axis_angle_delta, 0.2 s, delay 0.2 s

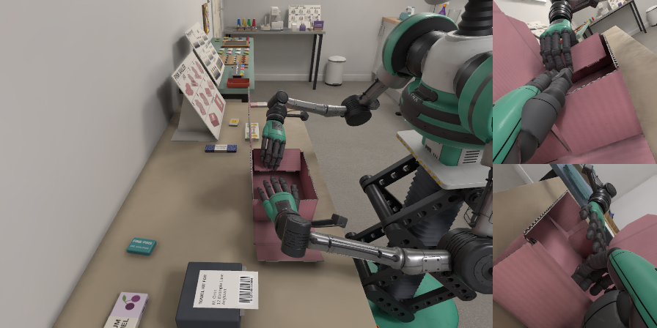R 465 -94 48, 24 32 -92, -10 95 31, 59, tips 15 10 124, 21 85 126, 4 83 125, -12 84 122, -28 85 109. L 439 115 13, -5 -49 -87, -21 86 -47, 28, tips 51 -105 74, 27 -143 97, 4 -153 102, -18 -145 98, -40 -123 85. Base. Camera 529 701 560, 2 -84 -55, -100 -2 0

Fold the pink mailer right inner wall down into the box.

right position: 0.1 0.0 -0.1; rotation: -0.79 0.61 -0.04 0.1; gripper: 4.6; thumb: 0.0 1.4 -0.1; index: 0.0 -0.6 0.0; middle: 0.0 -0.5 0.0; ring: 0.0 -0.5 0.0; little: 0.0 -0.4 0.0
left position: -0.2 0.0 -0.9; rotation: 0.04 1.00 -0.03 1.4; gripper: 2.9; thumb: 0.0 0.0 0.0; index: 0.0 0.1 0.1; middle: 0.0 0.0 0.0; ring: 0.0 0.0 0.0; little: -0.1 0.2 0.3
base: 0.0 0.0 0.0
